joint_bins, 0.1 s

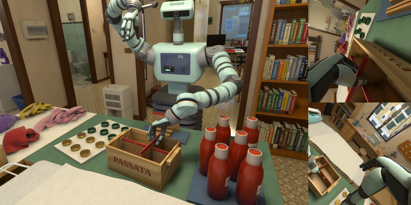R joints 137 49 -92 81 -108 97 -149, 512 -53 511, 0 0 -100, 100 0 0, 81, tips 13 -10 103, 18 89 104, 3 90 105. L joints 67 36 -55 64 116 -62 -64, 619 79 116, 41 -10 -91, 16 99 -4, 0, tips 13 -34 105, 18 -45 106, 4 -45 105. Torso joints 281. Base. Camera 1214 334 534, -86 -37 -36, -38 92 -3

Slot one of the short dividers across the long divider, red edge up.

128 128 128 128 128 128 128 255 128 128 128 128 128 128 128 128 128 126 126 128 125 127 129 124 0 128 128 128 128 128 128 128 128 128 128 128 128 128
